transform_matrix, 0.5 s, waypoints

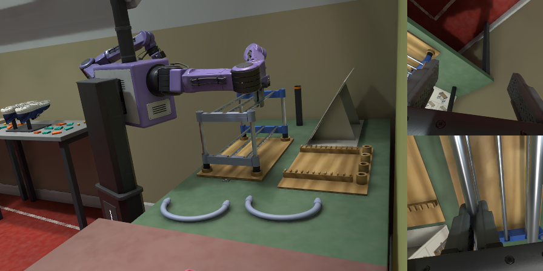R 441 -329 232, 2 1 -100, -36 93 0, 11. L 419 280 372, 32 -22 -92, 56 83 0, 94. Base. Camera -713 -1305 543, 62 74 -27, 74 -67 -12
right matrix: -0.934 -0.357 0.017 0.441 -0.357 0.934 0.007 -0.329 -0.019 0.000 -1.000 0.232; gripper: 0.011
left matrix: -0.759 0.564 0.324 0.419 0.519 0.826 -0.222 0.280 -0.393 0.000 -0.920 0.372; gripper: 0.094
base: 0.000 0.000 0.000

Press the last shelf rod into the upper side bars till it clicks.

right matrix: -0.934 -0.357 0.020 0.442 -0.357 0.934 0.008 -0.328 -0.022 0.000 -1.000 0.229; gripper: 0.000
left matrix: -0.761 0.564 0.321 0.424 0.520 0.826 -0.219 0.277 -0.388 0.000 -0.922 0.371
